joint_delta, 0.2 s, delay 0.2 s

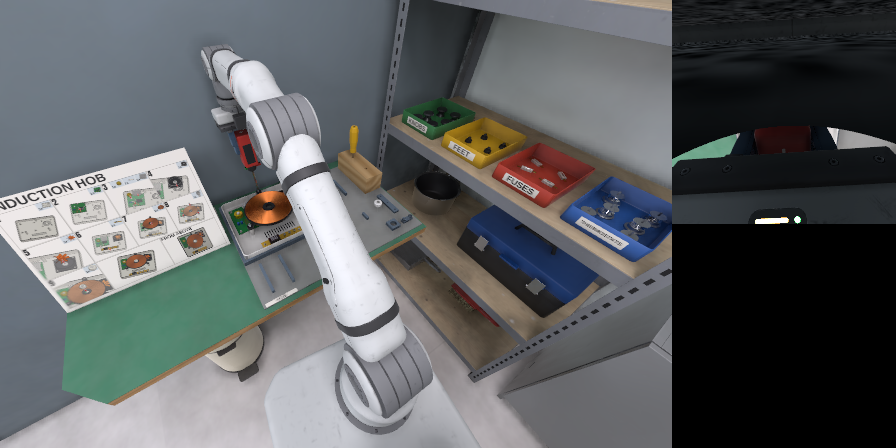R joints -7 45 50 0 85 -3, 736 81 221, -1 0 -100, 17 -99 0, 42. Torso joints 419. Base. Camera -5 118 648, 60 -27 -75, -41 -91 0

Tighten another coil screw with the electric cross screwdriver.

R499498493498506465479 B500500500
